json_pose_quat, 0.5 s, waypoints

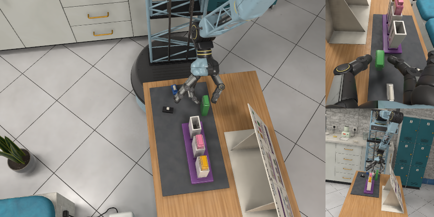R 562 49 109, 74 0 -68, 0 -100 0, 42, tips 0 -33 175, 30 124 157, 0 32 178, -30 123 158. Camera 1148 -178 1229, -45 3 -89, 9 100 -1
{"arm": {"position": [0.562, 0.049, 0.109], "rotation": [0.000, 0.915, -0.002, 0.403], "gripper": 0.042, "thumb": [0.000, -0.033, 0.175], "index": [0.030, 0.124, 0.157], "middle": [0.000, 0.032, 0.178], "ring": [-0.030, 0.123, 0.158]}}

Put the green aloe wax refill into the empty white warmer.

{"arm": {"position": [0.562, 0.050, 0.109], "rotation": [0.000, 0.915, -0.002, 0.402], "gripper": 0.031, "thumb": [0.000, -0.028, 0.175], "middle": [0.000, 0.025, 0.178], "ring": [-0.030, 0.125, 0.157]}}
